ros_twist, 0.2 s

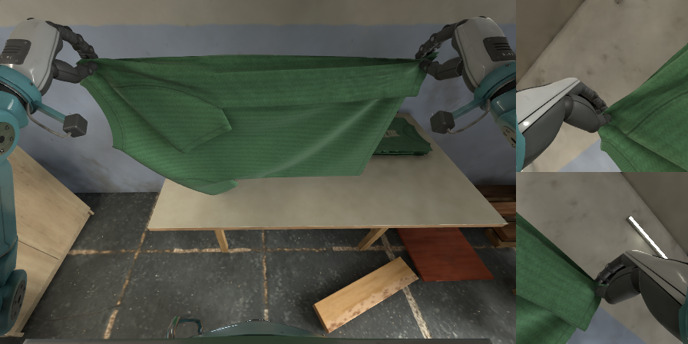R 516 -312 550, 85 1 -53, 53 0 85, 0, tips 13 43 122, 22 57 125, 4 59 127. L 509 310 550, 85 1 -53, -53 -1 -85, 0, tips 16 -42 122, 20 -57 125, 5 -57 125. Base. Head 0 49. Camera 108 0 700, 66 0 -75, 0 -100 0

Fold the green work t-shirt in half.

right_twist: {linear: {x: -0.009, y: -0.039, z: -0.021}, angular: {x: 0.00, y: 0.00, z: 0.00}}
right_gripper: {position: 0.000}
right_thumb: {thumb_x: 0.000, thumb_y: 0.000, thumb_z: 0.000}
right_index: {index_x: 0.000, index_y: 0.000, index_z: 0.000}
right_middle: {middle_x: 0.000, middle_y: 0.000, middle_z: 0.000}
left_twist: {linear: {x: -0.004, y: -0.041, z: -0.021}, angular: {x: 0.00, y: 0.00, z: 0.00}}
left_gripper: {position: 0.000}
left_thumb: {thumb_x: 0.000, thumb_y: 0.000, thumb_z: 0.000}
left_index: {index_x: 0.000, index_y: 0.000, index_z: 0.000}
left_middle: {middle_x: 0.000, middle_y: 0.000, middle_z: 0.000}
cmd_vel: {linear: {x: 0.000, y: 0.000}, angular: {z: 0.00}}
head: {pan: 0.00, tilt: 0.00}
